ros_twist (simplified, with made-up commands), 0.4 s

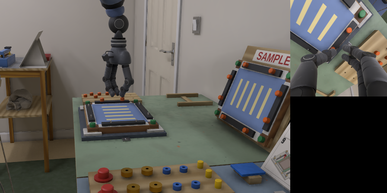R 653 81 75, 1 -1 -100, -75 66 -2, 16, tips 0 -18 174, 15 21 178, -15 20 178. Base. Camera 721 -1117 339, 3 97 -23, 100 -2 3

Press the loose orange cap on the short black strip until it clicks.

twist: {linear: {x: -0.028, y: 0.041, z: 0.048}, angular: {x: 0.00, y: 0.00, z: 0.00}}
gripper: {position: 0.027}
thumb: {thumb_x: 0.000, thumb_y: -0.009, thumb_z: 0.002}
index: {index_x: 0.000, index_y: 0.000, index_z: 0.000}
middle: {middle_x: 0.000, middle_y: 0.000, middle_z: 0.000}
cmd_vel: {linear: {x: 0.000, y: 0.000}, angular: {z: 0.000}}
